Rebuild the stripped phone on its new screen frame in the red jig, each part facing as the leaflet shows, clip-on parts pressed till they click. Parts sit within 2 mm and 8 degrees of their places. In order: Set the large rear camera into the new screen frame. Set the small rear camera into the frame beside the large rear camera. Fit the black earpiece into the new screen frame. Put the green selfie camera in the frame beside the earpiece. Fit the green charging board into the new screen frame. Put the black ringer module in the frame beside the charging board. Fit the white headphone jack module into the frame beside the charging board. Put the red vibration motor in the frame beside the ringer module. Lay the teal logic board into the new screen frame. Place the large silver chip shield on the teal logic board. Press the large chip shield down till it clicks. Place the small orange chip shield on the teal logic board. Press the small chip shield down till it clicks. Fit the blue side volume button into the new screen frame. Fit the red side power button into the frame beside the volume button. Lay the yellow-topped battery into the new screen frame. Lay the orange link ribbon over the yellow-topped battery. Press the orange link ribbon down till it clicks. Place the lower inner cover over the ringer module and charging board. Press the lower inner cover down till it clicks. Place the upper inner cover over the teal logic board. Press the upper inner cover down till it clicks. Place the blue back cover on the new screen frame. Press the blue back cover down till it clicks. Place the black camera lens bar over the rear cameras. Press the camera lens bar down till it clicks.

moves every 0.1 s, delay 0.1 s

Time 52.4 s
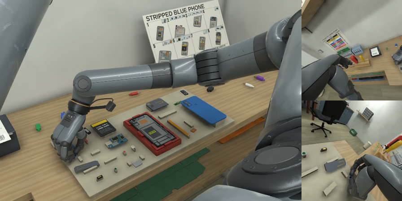C533 R441661422498600500442499418000t517535608i525555610m506544571r487540563e539596437 L434556343501600500590499456096t517513622i529394623m506393625r482393621e465551252

R516484513500505500500
R526485521499508500500i500496497m500501498r500501498e534497522
R534487527499511500500
R539490530500512500500
R541493532500512500500
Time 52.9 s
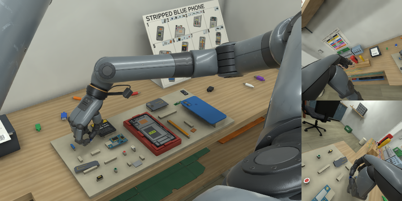C533 R454653432498600500431499427000t517535608i525556610m506545568r487541560e554595446 L434556343501600500590499456096t517513622i529394623m506393625r482393621e465551252

R542496532499513499500
R541499532499513499500
R540501532500512500500
R537502529500511500500
R532504524500510499500
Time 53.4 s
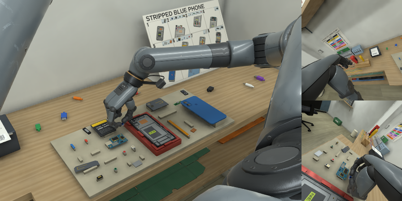C533 R476652450498600501416499446000t517535608i525556609m506545567r487541560e581591453 L434556343501600500590499456096t517513622i529394623m506393625r482393621e465551252

R523507518500507499500
R514508512500504500500
R507507506500502500500
R501506502
R500504500
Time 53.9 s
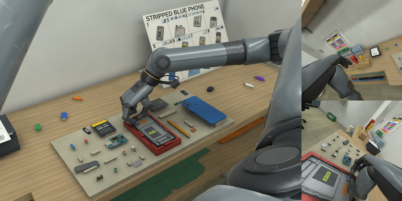C533 R485655457498600501411499454000t517535608i525556609m506545567r487541560e591588453 L434556343501600500590499456096t517513622i529394623m506393625r482393621e465551252

hold
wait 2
R500501500
R500503500
R500504500
R500503500
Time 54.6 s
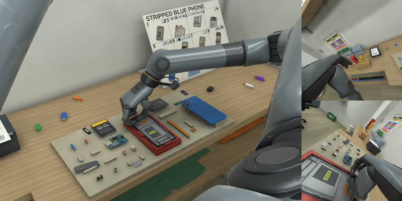C533 R485656457499600501411499454000t517535608i525556609m506545567r487541560e591589452 L434556343501600500590499456096t517513622i529394623m506393625r482393621e465551252

hold
hold
hold
Rt500503498i500497499
Rt500501500i500499500
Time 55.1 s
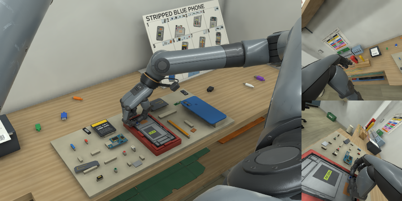C533 R485657457498600501411499454000t517535608i525555609m506545567r487541560e591589452 L434556343501600500590499456096t517513622i529394623m506393625r482393621e465551252

R500498500t500499500i500501500
R500495499t500498500i500502500
R498492493t500497500i500503500
R494491486t501494500i501507500m500499503r500499503
R489492475t500496500m500499505r500499505
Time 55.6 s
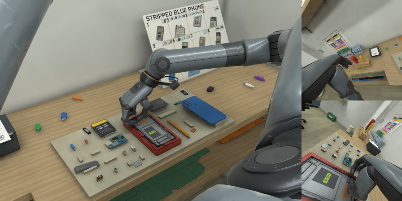C533 R485655455499600501411499454003t517532608i525558609m506545568r487541560e591588452 L434556343501600500590499456096t517513622i529394623m506393625r482393621e465551252

R485494464t500498499m500500505r500499505
R483496456m500500504r500500504
R481497451
R480498450500500500500
R480499450m500500501
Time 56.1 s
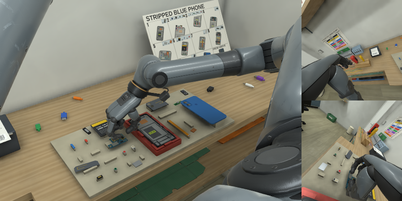C533 R476652433499600500411499454008t517529607i525563609m506544574r487540566e586593451 L434556343501600500590499456096t517513622i529394623m506393625r482393621e465551252

R480502450
R480504451
R482505456
R486507463
R490509473
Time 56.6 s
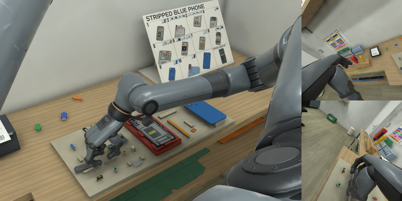C533 R465654407499600500411500454008t517529607i525563609m506544575r487540566e573604443 L434556343501600500590499456096t517513622i529394623m506393625r482393621e465551252

R494509483
R497508492
R499506498
hold
R501501500
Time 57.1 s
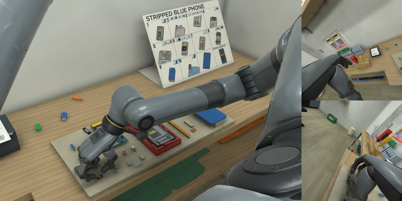C533 R463658401499600500411499454008t517529607i525563609m506544575r487540566e569608439 L434556343501600500590499456096t517513622i529394623m506393625r482393621e465551252

hold
hold
R500502500
R501505500
R501505500
R500504500
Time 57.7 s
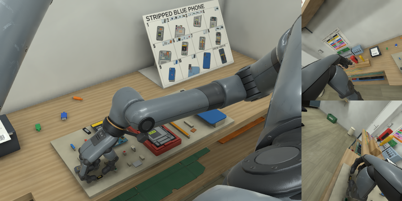C533 R463660401499600500411499454008t517529607i525563609m506544575r487540566e569608439 L434556343501600500590499456096t517513622i529394623m506393625r482393621e465551252

hold
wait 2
Rt500505500i499494499
hold
Ri499495500
Rt500498500i500499500
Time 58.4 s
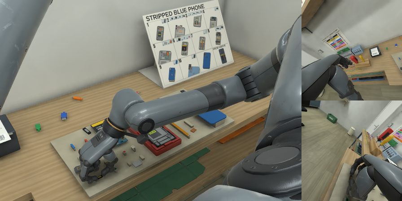C533 R463660401499600500411499454002t517532607i525559609m506544575r487540566e569609438 L434556343501600500590499456096t517513622i529394623m506393625r482393621e465551252

Rt501500499i500498499m500500499r500500499
Rt501501499i500498498m500500497r500500497
R500499500t501503499i500497498
R500497500t500503499m500500497r500500497
R501493502i500497499m500500497r500500497
